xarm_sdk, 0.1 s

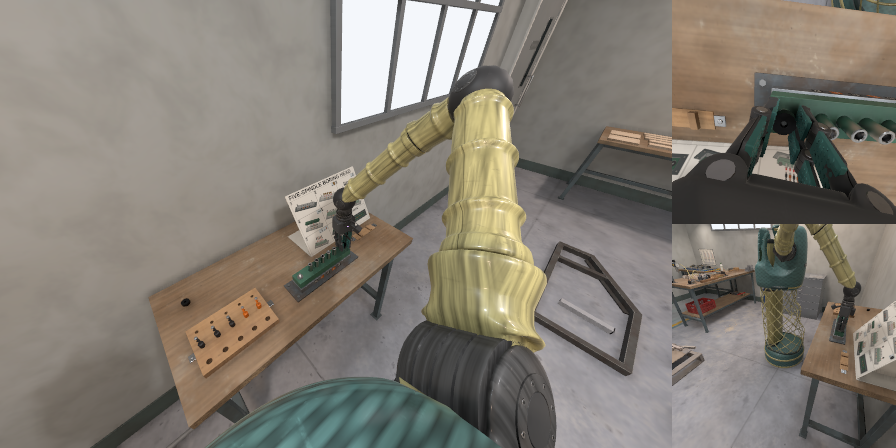R 615 -539 912, 0 1 -100, 17 99 1, 25. Base. Camera 114 -57 1608, 57 -51 -64, -66 -75 0
arm.set_servo_cartesian([614.5, -539.4, 911.9, 179.6, -0.1, 170.2])
arm.set_gripper_position(186)
base.move(0.0, 0.0, 0.0)

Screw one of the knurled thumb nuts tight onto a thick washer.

arm.set_servo_cartesian([614.8, -541.5, 913.4, 180.1, -0.3, 142.2])
arm.set_gripper_position(2)
